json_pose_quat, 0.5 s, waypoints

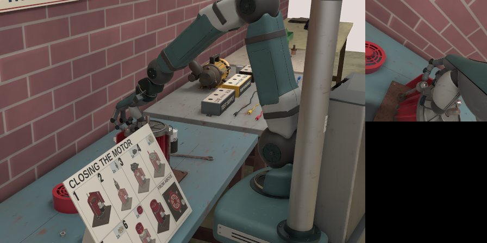R 558 -21 185, 0 0 -100, 100 -7 0, 3, tips 11 34 105, 26 59 107, 7 44 77. Base. Camera -331 1032 720, 52 -79 -34, -83 -56 2
{"arm": {"position": [0.558, -0.021, 0.185], "rotation": [0.002, 0.730, 0.683, -0.001], "gripper": 0.003, "thumb": [0.011, 0.034, 0.105], "index": [0.026, 0.059, 0.107], "middle": [0.007, 0.044, 0.077]}, "base": [0.000, 0.000, 0.000]}

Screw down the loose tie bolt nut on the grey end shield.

{"arm": {"rotation": [0.001, 0.730, 0.684, 0.000], "gripper": 0.007, "thumb": [0.013, 0.032, 0.105], "index": [0.022, 0.063, 0.108]}}
